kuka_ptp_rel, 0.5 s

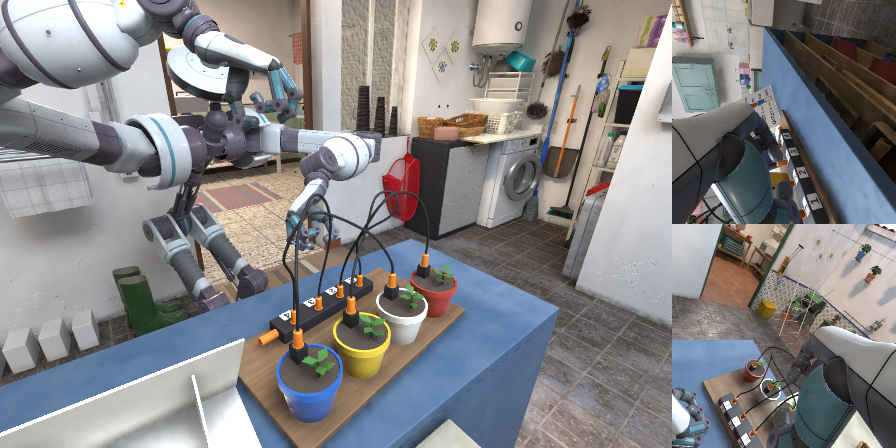R joints -4 115 71 109 98 -65 27, 707 -287 383, 18 6 -98, 92 33 18, 21, tips 24 29 133, 25 87 135, 8 54 93. L joints 122 30 -87 113 54 -38 -25, 741 -173 96, 76 -23 -61, 28 96 -2, 16, tips 24 -32 133, 26 -84 135, 9 -54 93. Torso joints 287. Base. Camera 1166 -745 455, -51 76 -39, 83 56 0

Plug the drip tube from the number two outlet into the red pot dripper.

R: PTP_REL {A1 0.10, A2 0.11, A3 0.07, A4 -0.08, A5 0.06, A6 -0.10, A7 0.02}
R: GRIP(21.7)
L: PTP_REL {A1 -3.27, A2 -11.19, A3 -1.24, A4 -12.22, A5 -4.92, A6 -1.05, A7 2.81}
L: GRIP(16.3)
SET_torso({t1 -1.2})
